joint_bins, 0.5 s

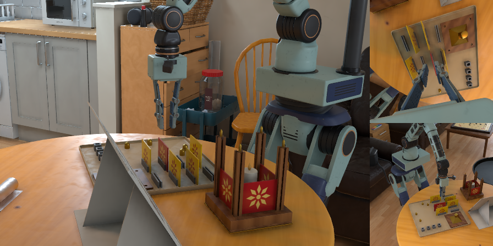R joints 3 35 -5 104 5 41 -79, 514 -63 149, 0 0 -100, 93 -38 0, 22. Torso joints 382. Base. Camera 1332 952 535, -63 -72 -29, -76 65 2

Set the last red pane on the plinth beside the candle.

137 140 130 130 129 114 120 41 128 128 128 128
